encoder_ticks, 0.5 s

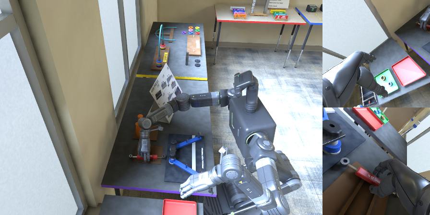R joints 89 13 -86 45 114 -63 -61, 639 -28 33, 0 0 -100, 11 99 0, 33, tips 15 23 124, 24 72 125, 6 71 125, -10 41 66, -21 39 60. L joints 111 76 -54 91 91 -100 4, 451 460 371, 0 0 -100, -98 21 0, 96, tips 15 12 123, 21 -106 124, 4 -106 125, -13 -107 122, -28 -104 102. Torso joints 185. Base. Camera 664 1043 1313, -8 -77 -63, -99 10 0
3065,2194,1064,2556,3350,1329,1350,33,15,23,124,24,72,125,6,71,125,-10,41,66,-21,39,60,3309,2914,1428,3079,3086,915,2090,96,15,12,123,21,-106,124,4,-106,125,-13,-107,122,-28,-104,102,185,0,0,2048

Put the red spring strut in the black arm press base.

3065,2193,1064,2554,3350,1329,1349,25,15,27,124,24,67,126,6,67,125,-10,41,66,-21,39,59,3309,2914,1428,3078,3086,916,2090,96,15,12,123,21,-106,124,4,-106,125,-13,-107,122,-28,-104,102,185,0,0,2048
